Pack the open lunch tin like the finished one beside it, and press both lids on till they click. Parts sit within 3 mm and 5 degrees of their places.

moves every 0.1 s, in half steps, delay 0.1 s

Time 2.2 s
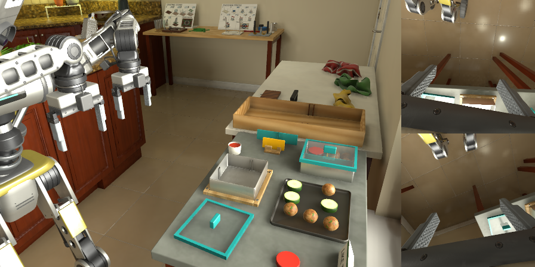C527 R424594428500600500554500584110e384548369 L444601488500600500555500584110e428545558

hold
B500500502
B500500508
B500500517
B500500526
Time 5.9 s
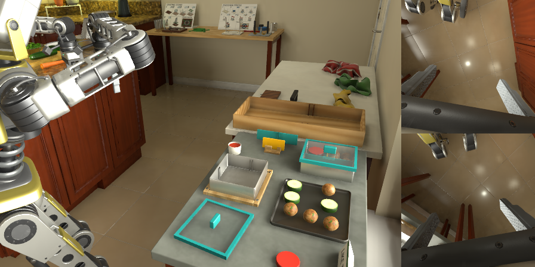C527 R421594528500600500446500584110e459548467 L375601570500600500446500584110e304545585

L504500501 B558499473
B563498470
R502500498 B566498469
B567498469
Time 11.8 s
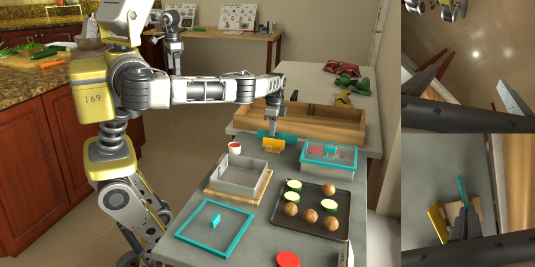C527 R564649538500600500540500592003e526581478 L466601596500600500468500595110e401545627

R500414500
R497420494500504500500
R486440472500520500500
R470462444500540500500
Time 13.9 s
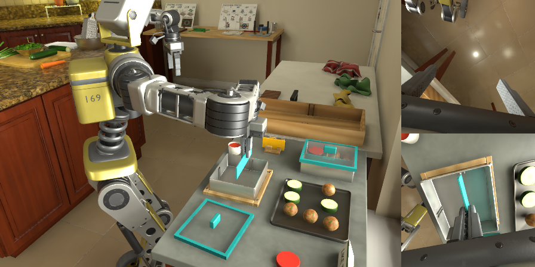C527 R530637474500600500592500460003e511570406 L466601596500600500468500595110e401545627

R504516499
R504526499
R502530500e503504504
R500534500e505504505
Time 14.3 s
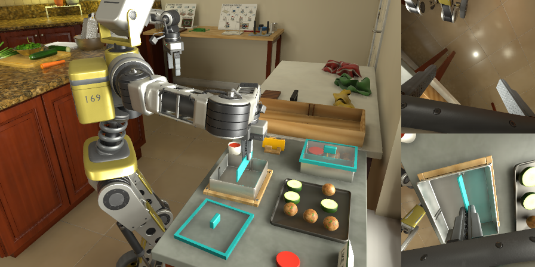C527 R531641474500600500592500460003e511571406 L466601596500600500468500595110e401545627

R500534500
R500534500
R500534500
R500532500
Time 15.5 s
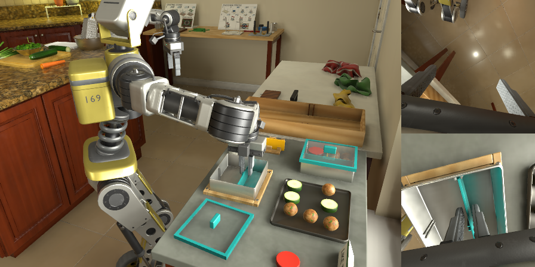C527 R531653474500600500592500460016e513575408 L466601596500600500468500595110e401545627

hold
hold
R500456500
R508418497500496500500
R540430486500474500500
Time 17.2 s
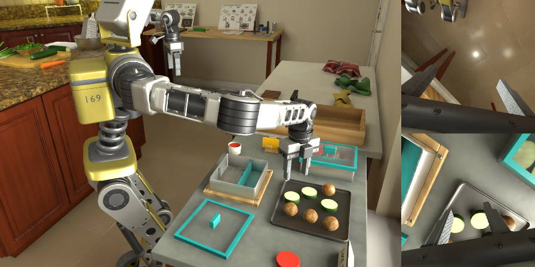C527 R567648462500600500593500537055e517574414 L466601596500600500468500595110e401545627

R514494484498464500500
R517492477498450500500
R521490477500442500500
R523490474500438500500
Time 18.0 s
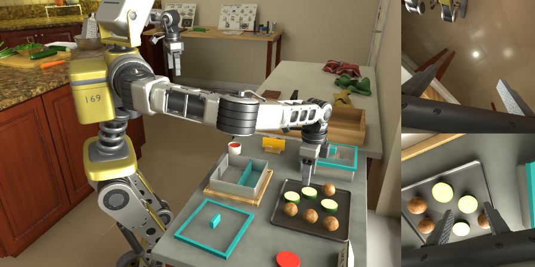C527 R575645453500600500543500590055e517574413 L466601596500600500468500595110e401545627

R504498497500490500500
hold
hold
R500516500
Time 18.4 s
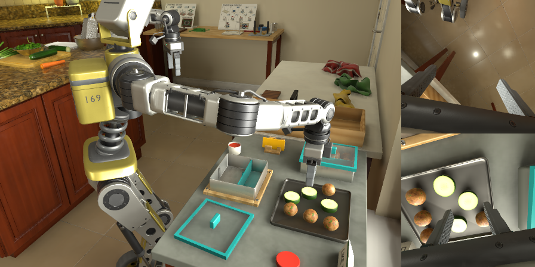C527 R576645452500600500539500592055e517574413 L466601596500600500468500595110e401545627

R500532500
R502540500
R502538500
R500536500
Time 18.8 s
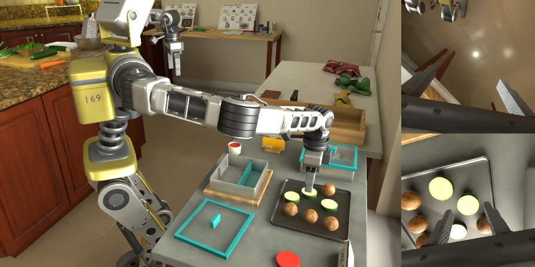C527 R576652452500600500540500592055e518577415 L466601596500600500468500595110e401545627

R500534500
R500520500
R500508500
R500500500
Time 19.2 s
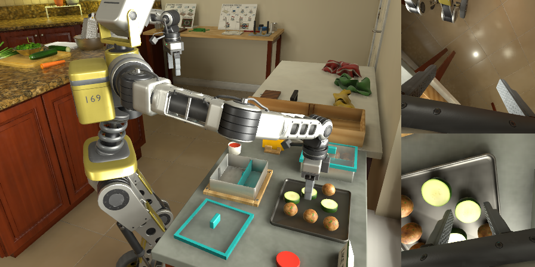C527 R576657452500600500540500592055e518579416 L466601596500600500468500595110e401545627

R500500500500500500497
R500498500500500500496
hold
R500500500500500500497
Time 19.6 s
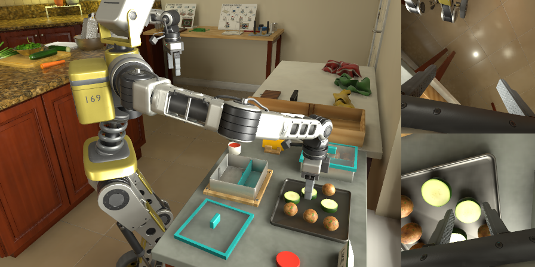C527 R576657452500600500540500592051e518579416 L466601596500600500468500595110e401545627

hold
R500500500500500500497
hold
R500500500500500500497
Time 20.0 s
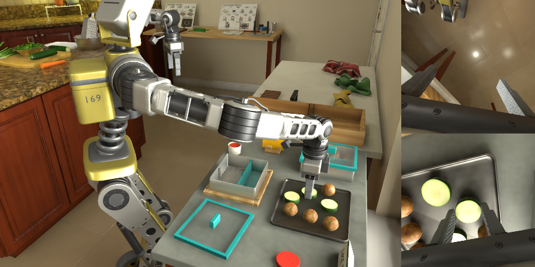C527 R576657452500600500540500592044e518579416 L466601596500600500468500595110e401545627

hold
hold
R500500500500500500496
R500500500500500500509
hold
R500500500500500500497
R500500500500500500509
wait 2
R500464500e502478498
R498430500
R484420502
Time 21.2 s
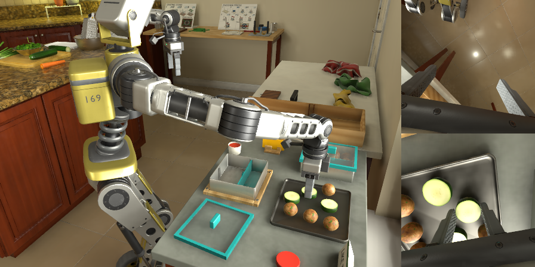C527 R576652452501600500539500592044e517574414 L466601596500600500468500595110e401544628

R466432505
R442448506
R419466510
R403484514
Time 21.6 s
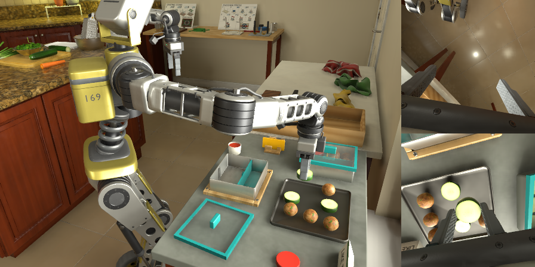C527 R566639454501600500540500592044e511570406 L466601596500600500468500595110e401544628

R395496515
R391504516
R393508516
R407516514
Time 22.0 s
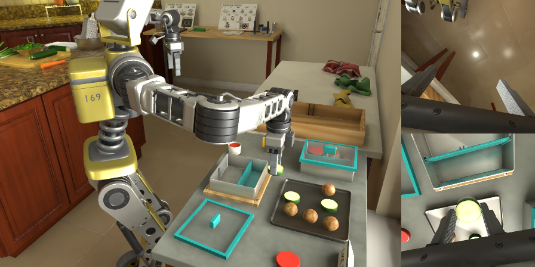C527 R544638457501600500539500592044e502571397 L466601596500600500468500595110e401544628

R428522508
R462516505
R488506502
hold
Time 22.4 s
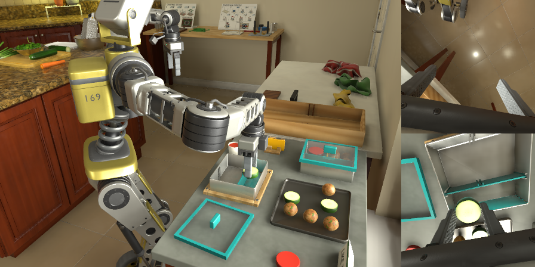C527 R531641458500600500540500592044e499572395 L466601596500600500468500595110e401544628

hold
R500514500
R500530500
R500538500
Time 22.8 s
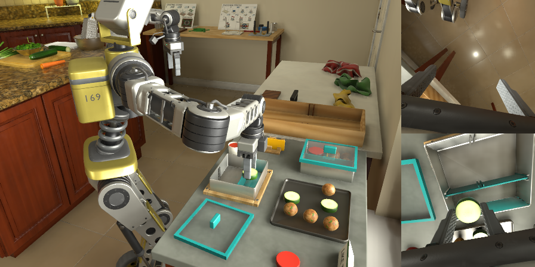C527 R531644458500600500540500592044e500573395 L466601596500600500468500595110e401544628

R500540500
R500542500
R500540500
R500536500e509502505
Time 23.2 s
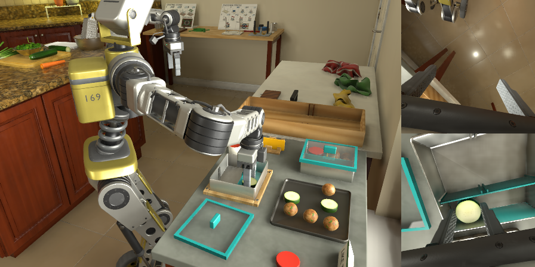C527 R531654458500600500540500592044e501575397 L466601596500600500468500595110e401544628

R500530500
R500516502
R500506500500500500510
R500500500500502500505
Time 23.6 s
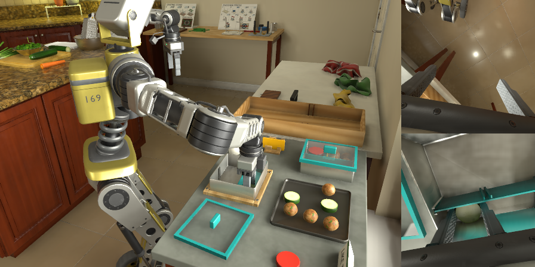C527 R531657458500600500539500592045e503575398 L466601596500600500468500595110e401545627

hold
hold
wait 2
R500452500
R506410497
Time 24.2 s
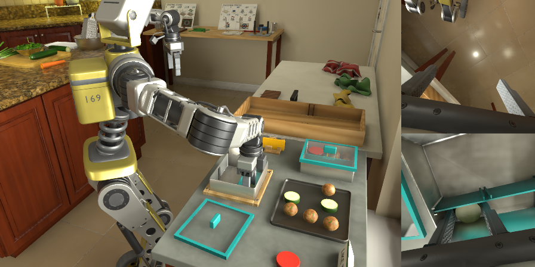C527 R531656458500600499540500592049e502575397 L466601596500600500468500595110e401545627

R532416487
R561448477500498502506
R583476470
R588494467500500500500
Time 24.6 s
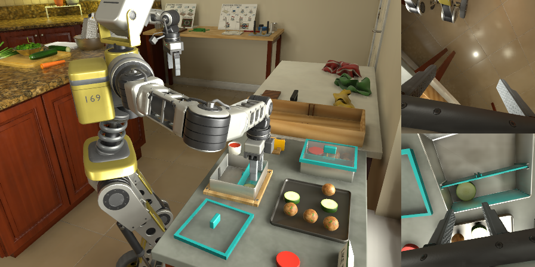C527 R540641455500600500540500592055e501572397 L466601596500600500468500595110e401545627

R588508465
R584520468
R561536477e527504522
R536544487e521504519
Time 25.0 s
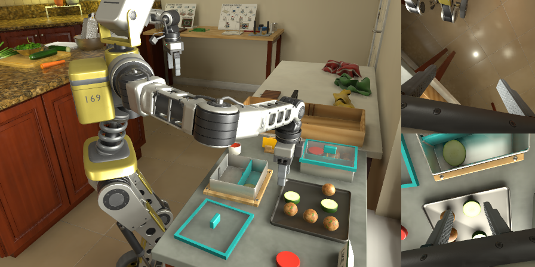C527 R559643448500600500540500592055e507573402 L466601596500600500468500595110e401545627

R515528494
R504510499
hold
R500500500
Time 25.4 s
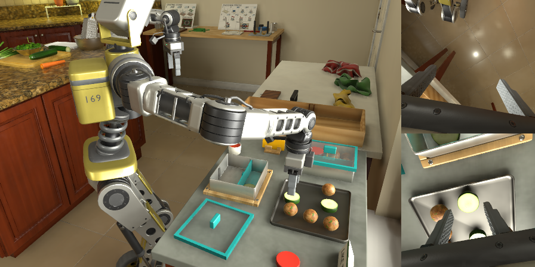C527 R562649447500600500540500592055e508573403 L466601596500600500468500595110e401545627

R500502500
R500516500
R500532500
R500540500
R500538500
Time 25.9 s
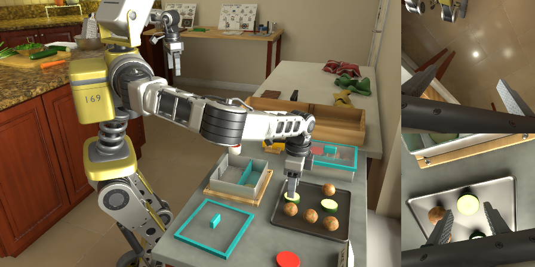C527 R562653447500600500540500592055e509575404 L466601596500600500468500595110e401545627

R500522500
hold
hold
R500500500500500500497
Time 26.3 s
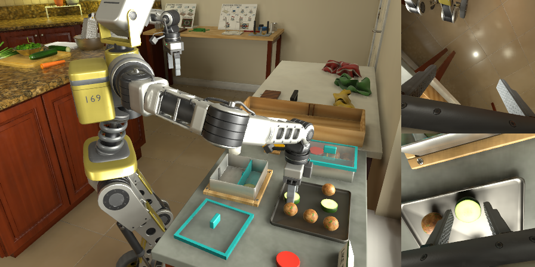C527 R562657447500600500540500592055e510576405 L466601596500600500468500595110e401545627

R500500500500500500496
hold
R500500500500500500497
hold
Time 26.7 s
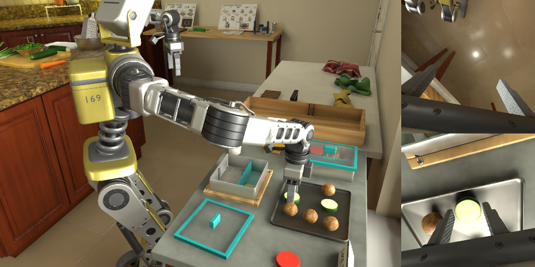C527 R562657447500600500540500592048e510576405 L466601596500600500468500595110e401545627

R500500500500500500497
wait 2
R500500500500500500497
hold
R500500500500500500496
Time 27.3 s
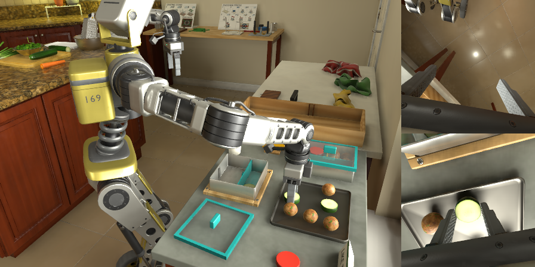C527 R562657447500600500540500592044e510576405 L466601596500600500468500595110e401545627

R500500500500500500509
hold
R500500500500500500497
R500500500500500500509
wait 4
R500464500
R498432502
R491424509
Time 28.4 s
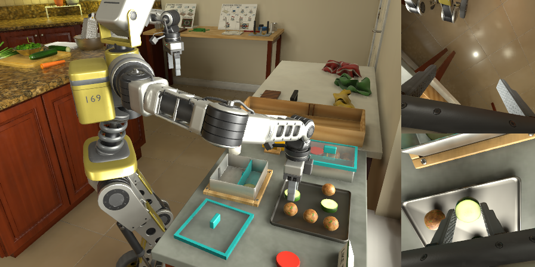C527 R561648447500600500540500592044e508574403 L466601596500600500468500595110e401545627

R483436521
R471452537
R461468552
R453484563
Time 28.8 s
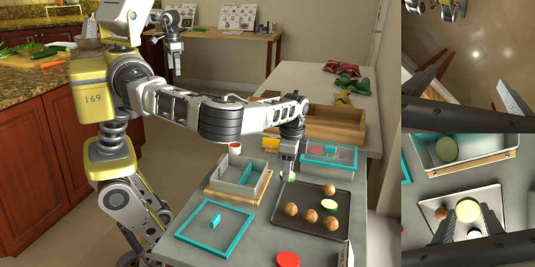C527 R556639455500600500540500592044e508571402 L466601596500600500468500595110e401545627

R448494570e517492518
R444500573e522494523
R444504573e524494529
R452514560
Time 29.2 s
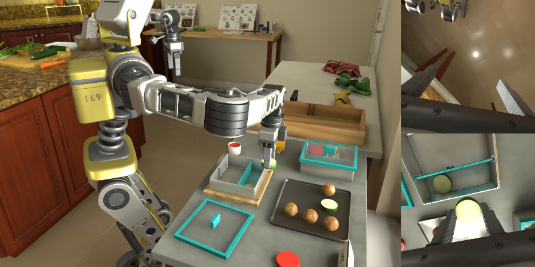C527 R544639470500600500540500592044e512570407 L466601596500600500468500595110e401545627

R466518543
R481512523
hold
hold
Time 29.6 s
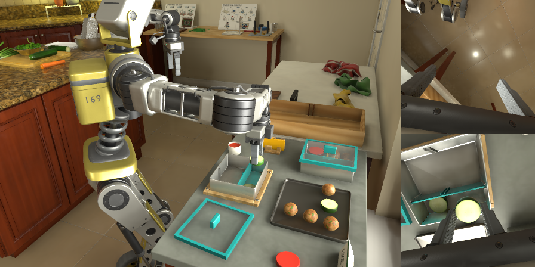C527 R539641476500600500540500592044e514570410 L466601596500600500468500595110e401545627

hold
R502516500
R502530500
R500538500
R500540500
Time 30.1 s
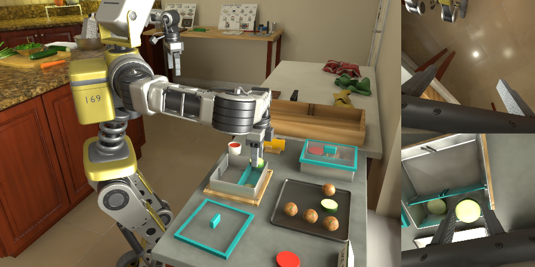C527 R539646476500600500540500592044e515572411 L466601596500600500468500595110e401545627

R500540500
R500540500
R500536500
R500530500
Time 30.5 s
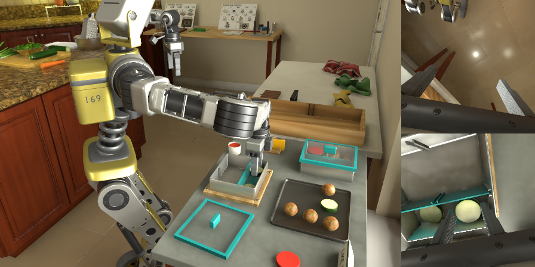C527 R539655476500600500540500592044e516576412 L466601596500600500468500595110e401545627

R500518500
R500506500500500500510
R500500500500500500504
hold
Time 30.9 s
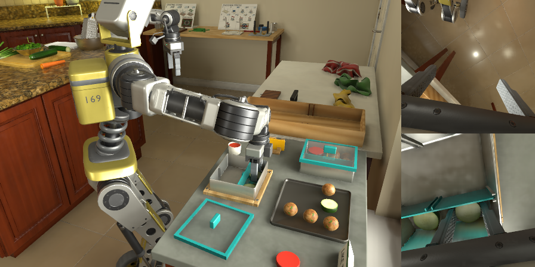C527 R539657476500600500540500592054e516577412 L466601596500600500468500595110e401545627

R500500500500500500497
hold
R500500500500500500497
hold
